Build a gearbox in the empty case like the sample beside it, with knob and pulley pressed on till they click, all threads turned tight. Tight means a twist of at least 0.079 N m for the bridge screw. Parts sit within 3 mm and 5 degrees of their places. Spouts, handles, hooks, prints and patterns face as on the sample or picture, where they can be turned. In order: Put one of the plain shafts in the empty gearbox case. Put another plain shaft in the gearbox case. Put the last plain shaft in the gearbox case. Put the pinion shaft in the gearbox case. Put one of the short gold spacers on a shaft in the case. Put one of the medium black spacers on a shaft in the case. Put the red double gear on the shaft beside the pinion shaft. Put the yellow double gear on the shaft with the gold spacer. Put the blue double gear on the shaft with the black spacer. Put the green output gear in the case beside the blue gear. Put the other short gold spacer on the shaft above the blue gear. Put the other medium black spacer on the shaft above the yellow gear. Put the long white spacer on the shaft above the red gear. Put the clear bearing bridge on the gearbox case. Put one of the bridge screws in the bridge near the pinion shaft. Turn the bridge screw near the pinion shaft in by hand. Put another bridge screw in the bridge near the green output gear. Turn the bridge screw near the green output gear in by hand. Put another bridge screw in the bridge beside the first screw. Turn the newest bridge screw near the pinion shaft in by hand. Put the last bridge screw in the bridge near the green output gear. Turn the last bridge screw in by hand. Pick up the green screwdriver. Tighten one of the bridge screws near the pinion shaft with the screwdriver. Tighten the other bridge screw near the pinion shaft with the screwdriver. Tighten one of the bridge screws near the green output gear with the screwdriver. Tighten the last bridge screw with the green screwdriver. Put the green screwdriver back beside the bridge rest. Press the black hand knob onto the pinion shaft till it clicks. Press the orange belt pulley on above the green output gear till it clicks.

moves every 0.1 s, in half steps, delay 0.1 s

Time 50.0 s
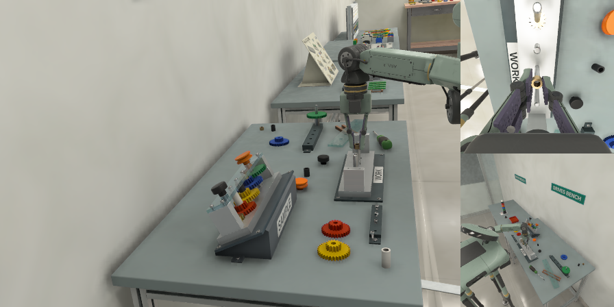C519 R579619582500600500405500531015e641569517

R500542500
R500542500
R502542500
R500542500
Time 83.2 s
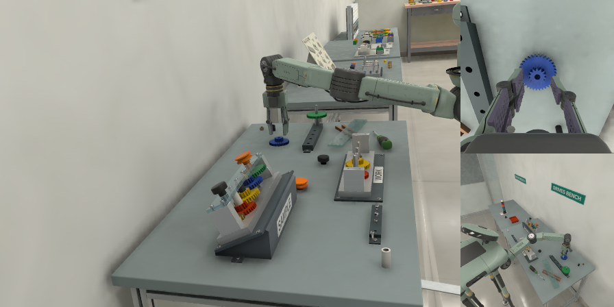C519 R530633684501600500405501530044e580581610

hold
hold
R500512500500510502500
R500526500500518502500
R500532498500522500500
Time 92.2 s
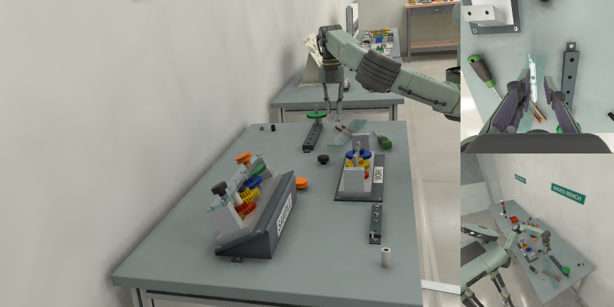C519 R577609656501600499406501535022e590565569

R489500610502498502500
R489502610502498502500
R489502606
R489500608502498500500
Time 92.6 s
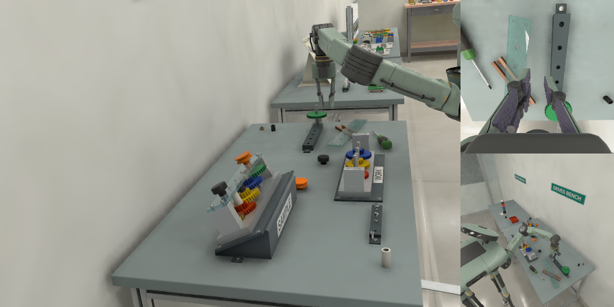C519 R575609680500600499405501533022e586564592

R487500607
R488502603502498502500
R489504593
R491510567502498502500
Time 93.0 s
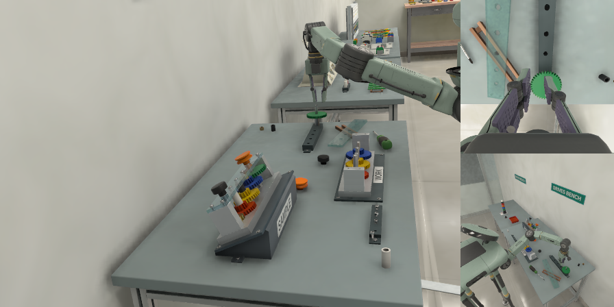C519 R573609703501600499405501531022e587565616

R494518539
R496514515
hold
hold
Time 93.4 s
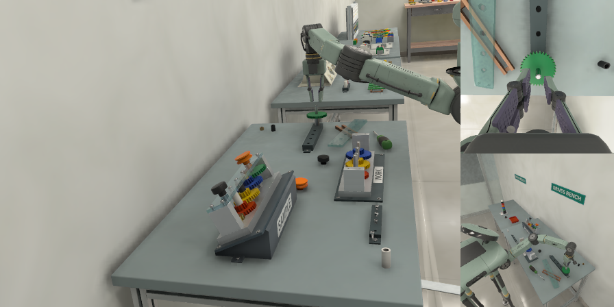C519 R572612713500600499405500530022e589568626

hold
R498514500
R498528500
R498536500
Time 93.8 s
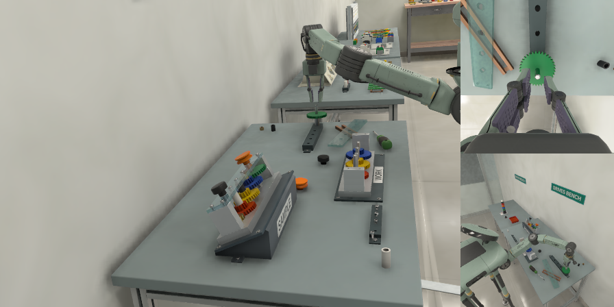C519 R572613713500600500405500530022e589568626

R500538500
R500536500
R500530498
R500516500
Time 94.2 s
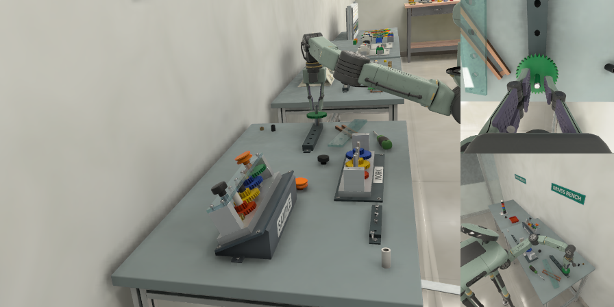C519 R572621713500600500405500531022e587572625

hold
hold
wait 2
R500500500500500500478
hold
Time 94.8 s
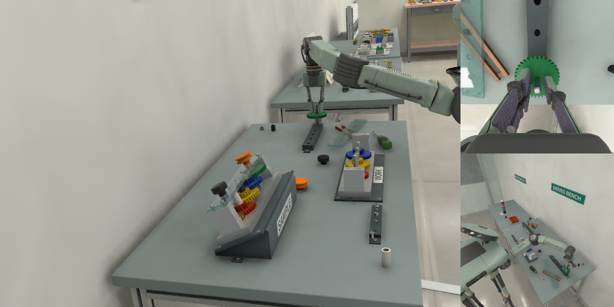C519 R572623713500600500405500530022e586573625

hold
hold
hold
hold
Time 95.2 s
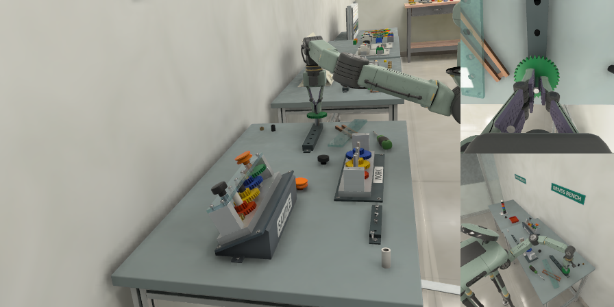C519 R572623713500600500405500530008e586573625

hold
hold
R500480500
R500458498
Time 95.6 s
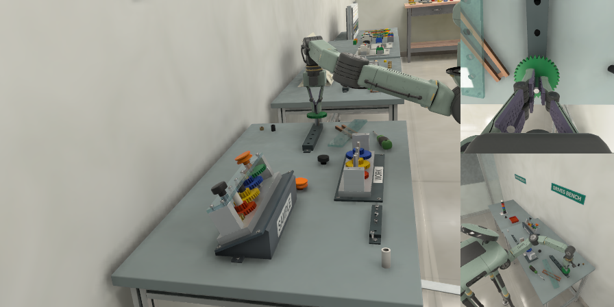C519 R572623713500600500405500530008e586573625

R501434494
R502422488
R503418478
R506424464
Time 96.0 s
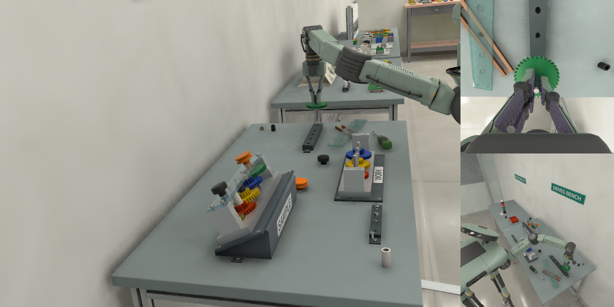C519 R572611712500600500405500530008e589567625

R509438443
R510458423
R513476407
R515486395e484504398
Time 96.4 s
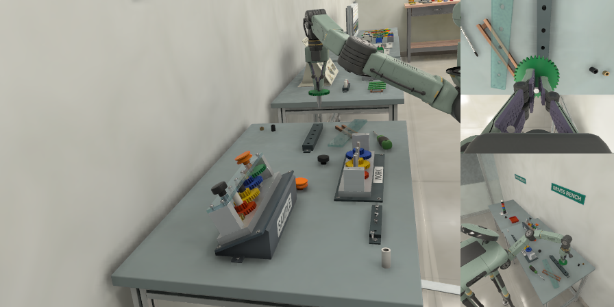C519 R574597700499600500405499531008e589560614

R515494393e484518398
R513500391
R515500393
R517500393
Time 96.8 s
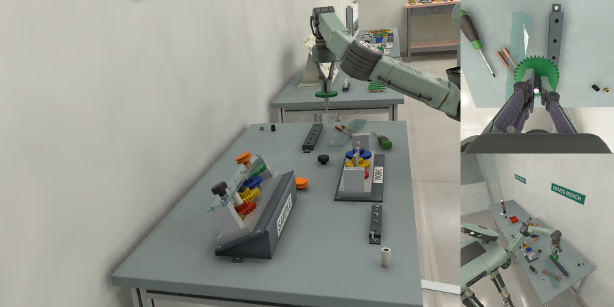C519 R577596677499600501405499530008e587561591

R517500391
R515500391
R515500391e534508398
R515500393e542506403
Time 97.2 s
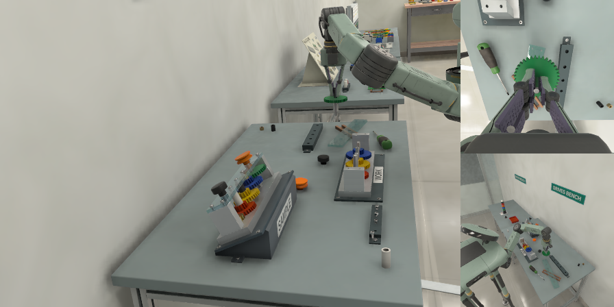C519 R580595654499600501405499530008e591563569

R515500391
R515502391
R515508393
R514516399e560522414
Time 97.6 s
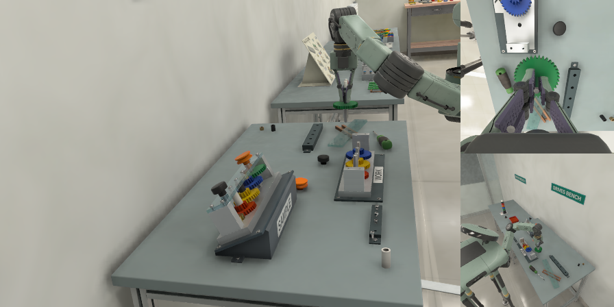C519 R584596631499600501405499530008e600567548

R514532411e575506421
R511546429e565512435
R506562450e540530452
R503572466e534524463
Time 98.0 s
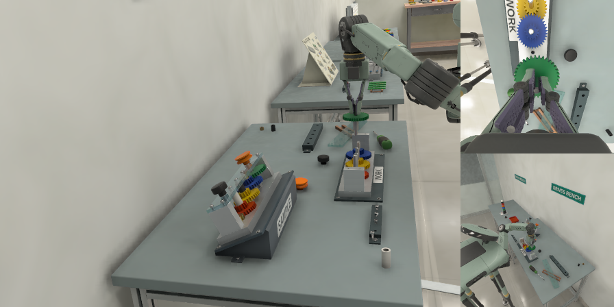C519 R587602612499600500405499531008e614571531

R503562482e532504477
R503544492e520498487
R500522498e507500495
hold
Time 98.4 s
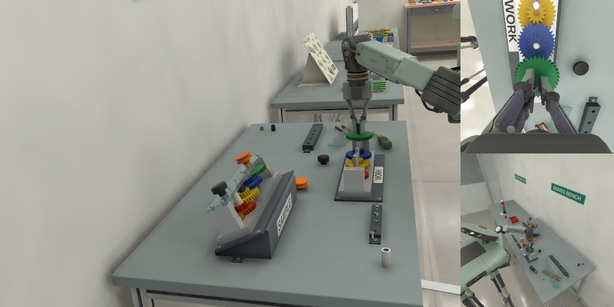C519 R587615607500600500405500530008e620574525

hold
hold
hold
R500506500500504500500
R502512498500508500500
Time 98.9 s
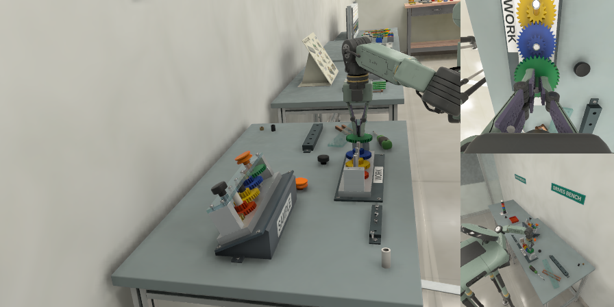C519 R587616607500600500405500530008e620574525

R502512498
R500512500
R500512500
R500514500500502500500
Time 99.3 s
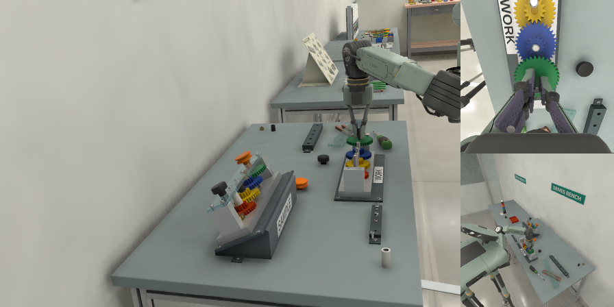C519 R587619607500600500406500534008e620576524

R500514500
R500512500
R500506500
R500502500
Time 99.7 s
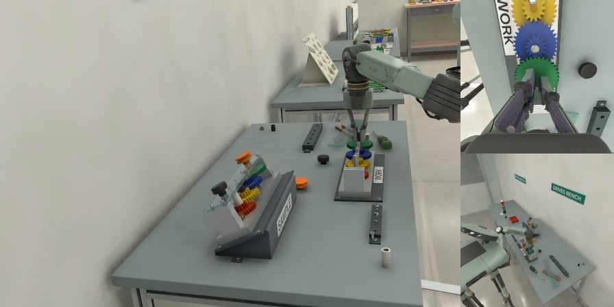C519 R587622607500600500406500535008e620577524

hold
hold
R500500500500500500513
hold
hold
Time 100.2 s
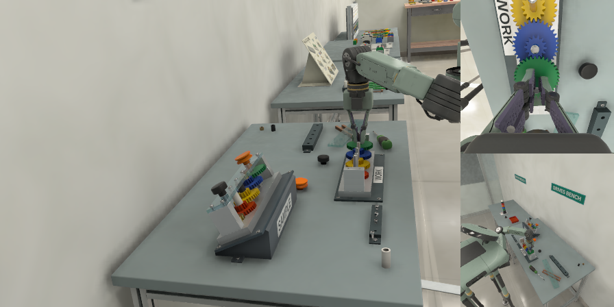C519 R587623607500600500406500535008e620577524

hold
hold
hold
R502500498500500498504
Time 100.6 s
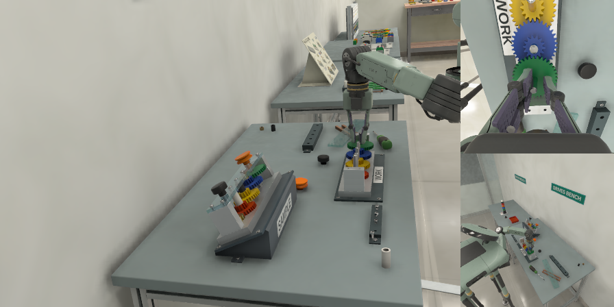C519 R587623607499600500406499535020e619577524

hold
hold
R504500499498500500500
hold
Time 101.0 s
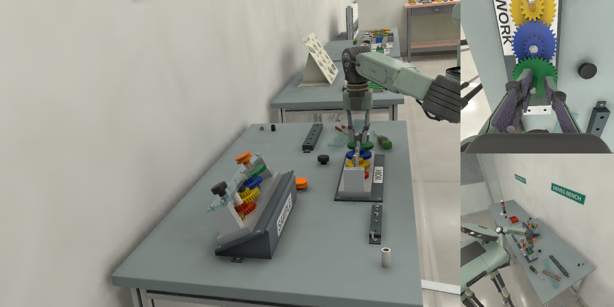C519 R587623607500600500406500535023e619578524

hold
hold
hold
R500486500
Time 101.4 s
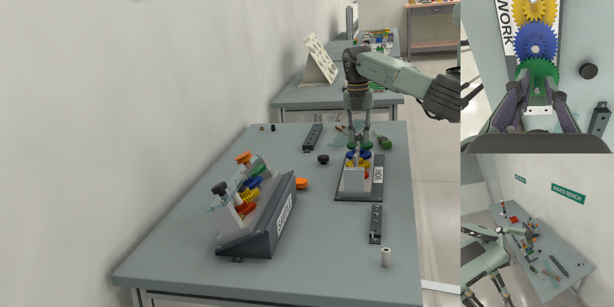C519 R587623607500600500406500535024e619577524

R500472500
R500460500
R500452500
R500458500
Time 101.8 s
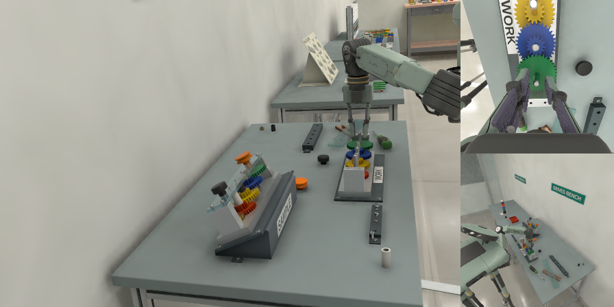C519 R587616607500600500406500535024e620575525

R500470500
hold
R500496500
R500500500
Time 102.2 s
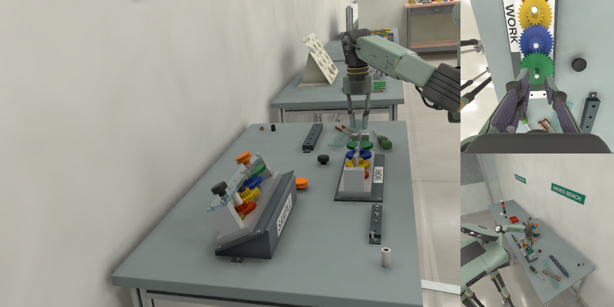C519 R587610607500600500406500535024e620572526

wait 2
B501496500
B505489500
B509480500
B512473500
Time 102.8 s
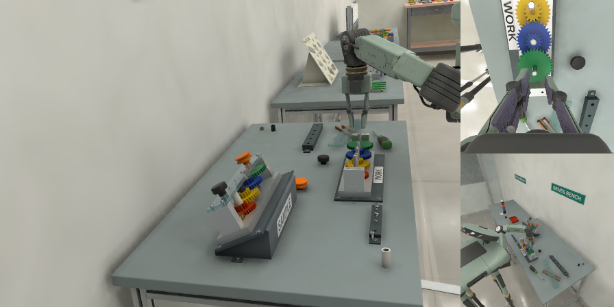C519 R586610610500600500406500535024e619572528

B515467500
B517464500
B517462501
B517462501
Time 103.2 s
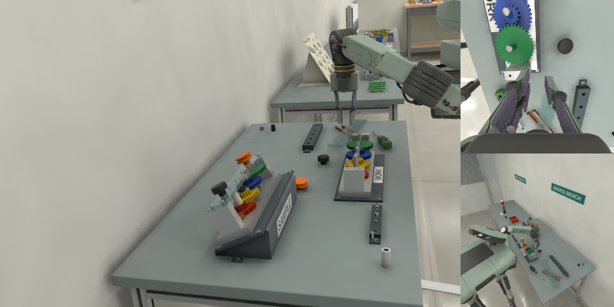C519 R580610624500600500406500535024e614572541

B516464500
B514469500
B511475500
B508482500
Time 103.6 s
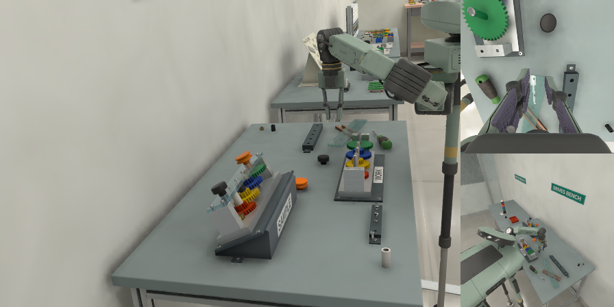C519 R574611639500600500406500534024e607572557

B505489500
hold
hold
hold
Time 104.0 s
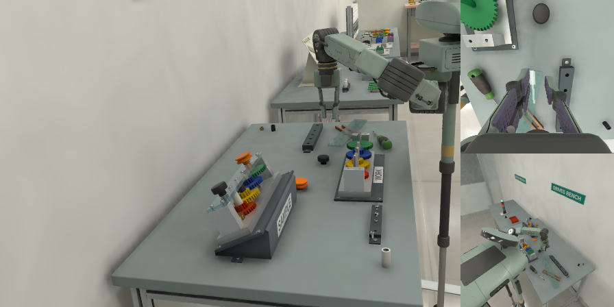C519 R572610644500600500406500534024e605572562

hold
hold
R491500517500500500506
R478500535
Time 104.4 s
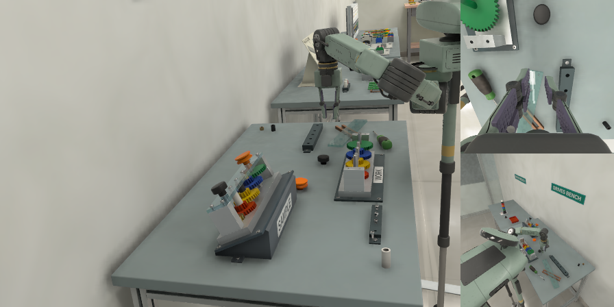C519 R572610643500600500406500534025e605572562

R464500559
R453500576500498500500
R450500585
R447500591
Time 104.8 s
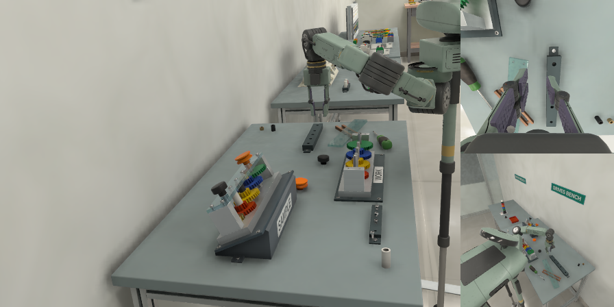C519 R564610657501600499406501534030e595568572

R445500592
R445500592502498502500
R444500594
R445500592
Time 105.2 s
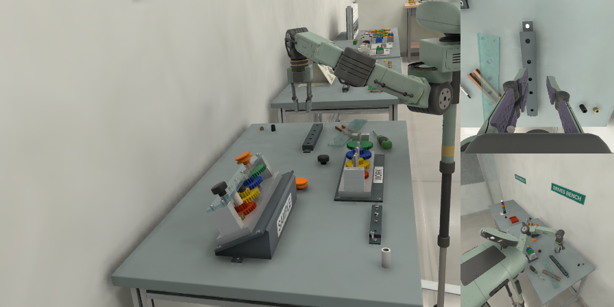C519 R552611677501600500406501533030e581565591

R445500592
R443500592502498502500
R445500592
R445500592
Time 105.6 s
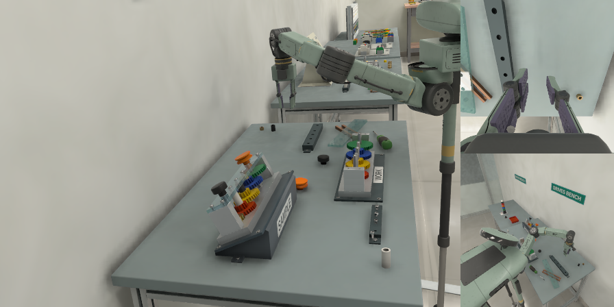C519 R540611697501600500405501532030e572565612

R445504592500498502500
R445510590
R448524587
R450538583502498502500
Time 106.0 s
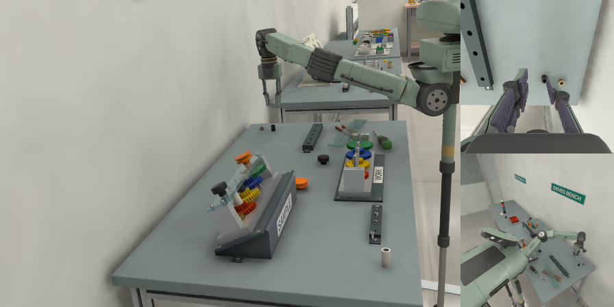C519 R528612717501600499405501531030e568568636

R459552568
R464562557502500502500
R471570544
R478570535
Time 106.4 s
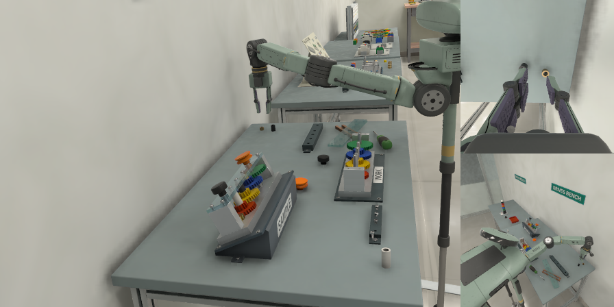C519 R519623731501600500405501531030e568576656

R484562524
R492544515
R495522505
hold
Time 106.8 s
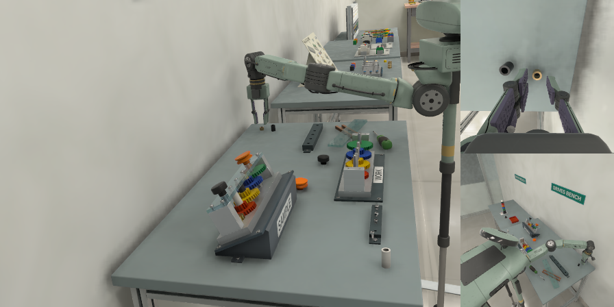C519 R517635736500600500405500531030e568583662

hold
hold
hold
R502512498
R502522498
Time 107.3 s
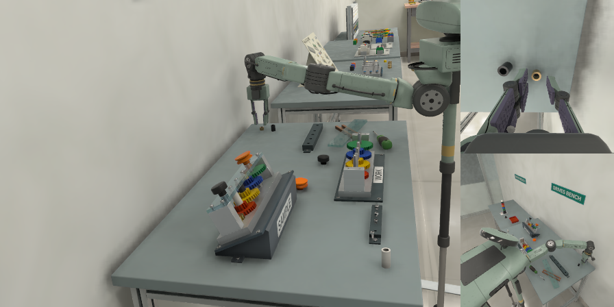C519 R516635736500600500405500530030e568584662

R500528498
R500524498
R500514498
hold
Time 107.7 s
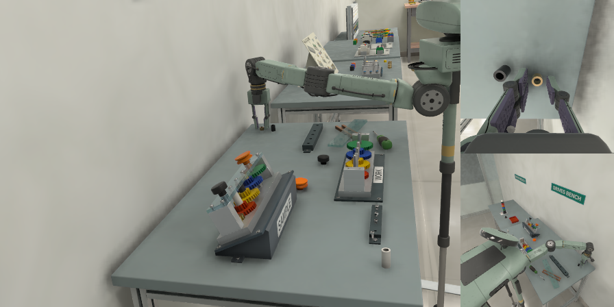C519 R517641735500600500405500531030e567586660

hold
R500500500500500500479
hold
hold
hold
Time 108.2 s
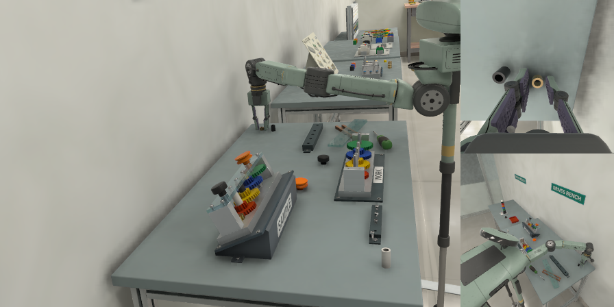C519 R517641735500600500405500530025e567586660

hold
hold
hold
hold
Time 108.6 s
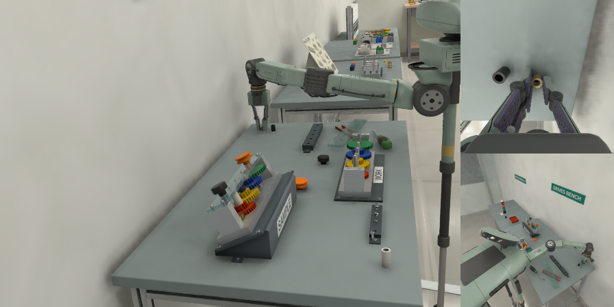C519 R517641735500600500405500531015e567586660

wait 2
R500480500
R501458496
R506436489
R509426479
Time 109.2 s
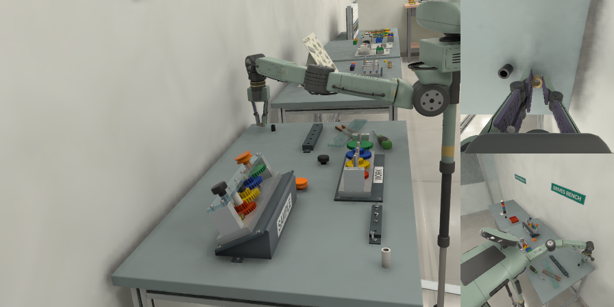C519 R517635735500600500405500530015e567584660

R513418472
R518422466
R524434453
R528448438
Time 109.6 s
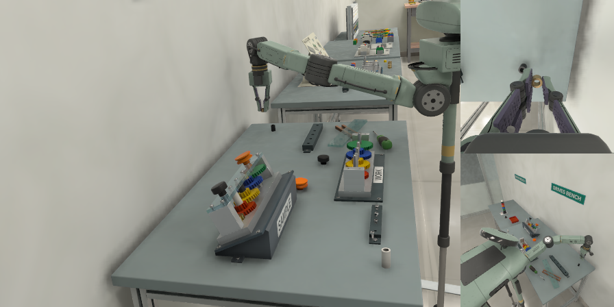C519 R520618728500600500405500531015e568575654

R535462423
R541474411
R546484406
R547492400
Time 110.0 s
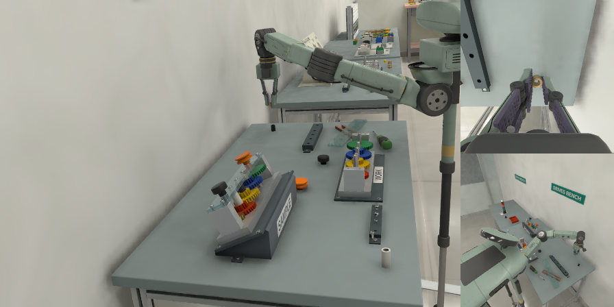C519 R528610711499600500405499531015e568568635

R547498398
R547500400
R548500400e537488397
R548500400
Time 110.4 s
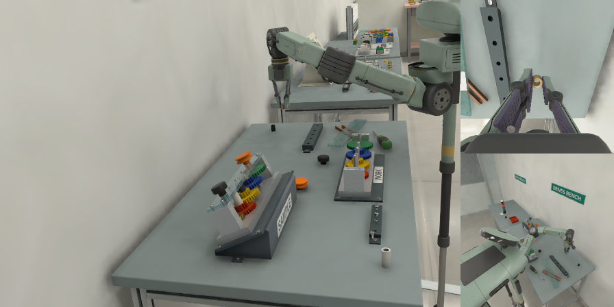C519 R538610689499600500405499531015e573565610

R547502398
R547502400
R546502402
R546500402
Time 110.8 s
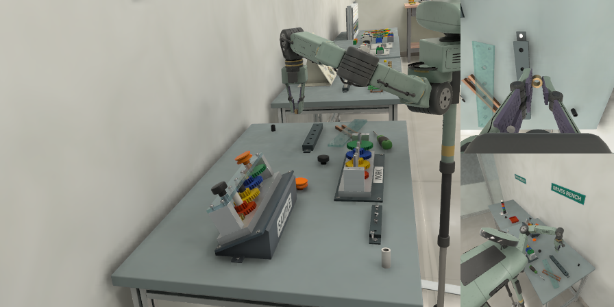C519 R549610668499600500405499531015e583564588

R546500402
R547502400
R547502400
R547500400
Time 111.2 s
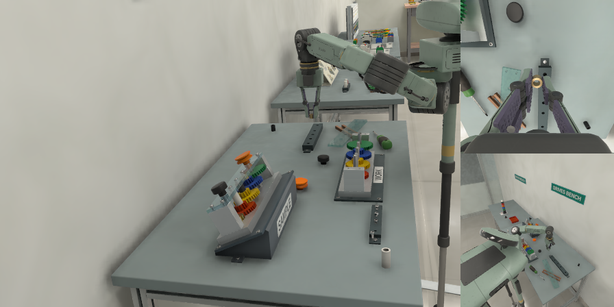C519 R559610646499600500405499531015e597568570

R546500402
R546500402e598514443
R547502400e614502449
R547500400e622496461
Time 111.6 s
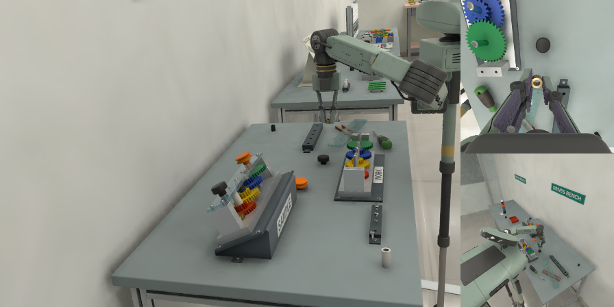C519 R569610625499600500405499530015e616573555

R547500400e622500469
R546500402e621498481
R544504406e611504488
R540512415e600502498
